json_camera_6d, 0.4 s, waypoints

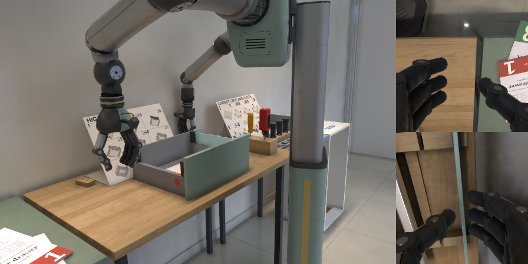R -62 1 1905, -2 96 29, -74 -21 64, 14, tips 0 -17 145, 23 15 146, 0 15 146, -23 15 146. L -211 79 880, 3 97 24, -73 19 -66, 36, tips 0 28 145, 23 -26 146, 0 -26 146, -23 -26 146. Base. Camera 521, -4 -97 -24
{"right": {"position": [-0.062, 0.001, 1.905], "rotation": [-0.669, 0.199, -0.716, -0.743, -0.207, 0.637], "gripper": 0.014, "thumb": [0.000, -0.017, 0.145], "index": [0.023, 0.015, 0.146], "middle": [0.000, 0.015, 0.146], "ring": [-0.023, 0.015, 0.146]}, "left": {"position": [-0.211, 0.079, 0.880], "rotation": [0.683, 0.158, -0.714, -0.730, 0.187, -0.657], "gripper": 0.036, "thumb": [0.000, 0.028, 0.145], "index": [0.023, -0.026, 0.146], "middle": [0.000, -0.026, 0.146], "ring": [-0.023, -0.026, 0.146]}, "base": [0.000, 0.000, 0.000]}

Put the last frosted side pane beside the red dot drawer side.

{"right": {"position": [-0.063, 0.005, 1.906], "rotation": [-0.669, 0.198, -0.717, -0.743, -0.207, 0.636], "gripper": 0.012, "thumb": [0.000, -0.015, 0.145], "index": [0.023, 0.013, 0.146], "middle": [0.000, 0.013, 0.147], "ring": [-0.023, 0.014, 0.147]}, "left": {"position": [-0.211, 0.079, 0.881], "rotation": [0.683, 0.157, -0.714, -0.730, 0.188, -0.657], "gripper": 0.037, "thumb": [0.000, 0.028, 0.145], "index": [0.023, -0.026, 0.146], "middle": [0.000, -0.026, 0.146], "ring": [-0.023, -0.026, 0.146]}, "base": [0.000, 0.000, 0.000]}
